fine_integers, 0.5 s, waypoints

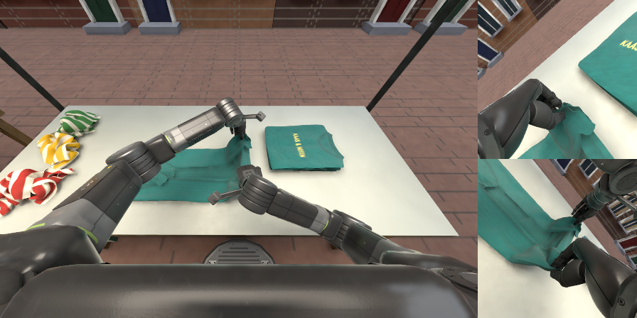R 323 -23 907, 5 -8 -100, 98 18 3, 1, tips 14 36 125, 21 50 126, 3 53 124, -12 47 121, -28 49 109. L 576 -13 908, -5 -8 -100, -99 14 4, 0, tips 16 -34 124, 22 -49 125, 2 -48 126, -12 -47 122, -28 -49 109. Base. Head 0 54. Camera 69 0 1433, 58 0 -81, 0 -100 0
32268,-2324,90743,19627,23405,-420,72,1399,3605,12461,2053,5044,12564,336,5311,12424,-1242,4718,12147,-2784,4866,10926,57621,-1312,90759,19984,-23038,385,0,1561,-3380,12447,2186,-4947,12527,199,-4783,12612,-1228,-4732,12182,-2782,-4893,10931,0,0,0,10,9418

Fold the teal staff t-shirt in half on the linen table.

32265,176,93743,19626,23402,-431,0,1919,6883,10917,1915,3133,11647,441,4716,12131,-1239,4720,12142,-2791,4904,10925,57618,1188,93759,19981,-23039,387,0,1888,-6635,10963,1864,-3123,11601,475,-3829,12066,-1226,-4759,12181,-2778,-4917,10929,-10,10,1,-8,9413
